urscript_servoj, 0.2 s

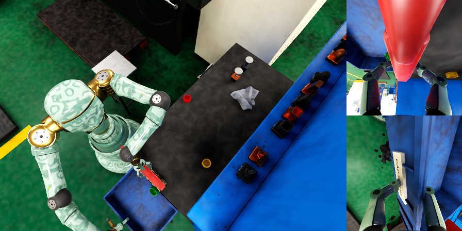R joints 68 36 -57 49 92 -83 -86, 515 -215 768, -1 49 -87, 0 87 49, 0, tips 0 -5 94, 0 4 95. L joints 109 23 -108 112 64 -74 5, 441 12 878, 50 0 -87, 0 100 0, 29, tips 0 20 96, 0 -20 96. Torso joints 287. Camera 582 44 1822, -24 26 -94, 73 68 0
servoj([1.1949, 0.6219, -0.9910, 0.8522, 1.6090, -1.4476, -1.4993]) # right
rq_move(255) # right
set_thumb([0.000, -0.005, 0.094]) # right
set_index([0.000, 0.004, 0.095]) # right
servoj([1.9023, 0.4097, -1.8796, 1.9526, 1.1170, -1.2968, 0.0841]) # left
rq_move(166) # left
set_thumb([0.000, 0.020, 0.096]) # left
set_index([0.000, -0.020, 0.096]) # left
set_torso([0.287])

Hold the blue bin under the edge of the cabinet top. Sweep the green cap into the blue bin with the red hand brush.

servoj([1.1943, 0.6226, -0.9883, 0.8507, 1.6136, -1.4489, -1.5025]) # right
set_thumb([0.000, 0.023, 0.070]) # right
set_index([0.000, -0.029, 0.044]) # right
servoj([1.8991, 0.3926, -1.8752, 1.9431, 1.1177, -1.3009, 0.0900]) # left
rq_move(210) # left
set_thumb([0.000, -0.012, 0.078]) # left
set_index([0.000, 0.021, 0.060]) # left
